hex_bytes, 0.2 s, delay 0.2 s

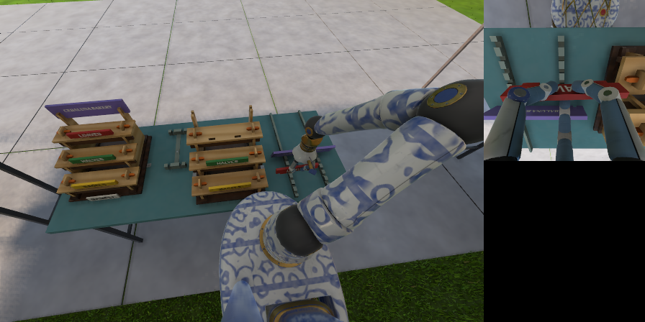R 242 691 400, 1 100 -2, -92 1 39, 21, tips 0 -20 147, 19 11 147, -11 7 149. Base. Head -7 60. Camera 847, 0 85 53, 100 1 0

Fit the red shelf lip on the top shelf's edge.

8119C46F5815809848F5E800800800800800800800800800800800800800800
